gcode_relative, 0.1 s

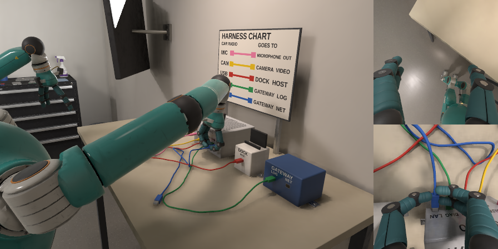R 674 -104 42, -5 12 -99, 18 98 11, 7, tips 0 -15 130, 12 7 130, -12 11 131. L 339 419 165, 24 9 -97, 33 -94 0, 126, tips 0 75 145, 12 -74 147, -12 -74 147. Base. Camera 0 -706 432, 65 69 -31, 73 -68 0

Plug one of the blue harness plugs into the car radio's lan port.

T1 G91 G1 X0.8 Y-0.4 Z0.0 A0.0 B0.0 C0.0 S0.0
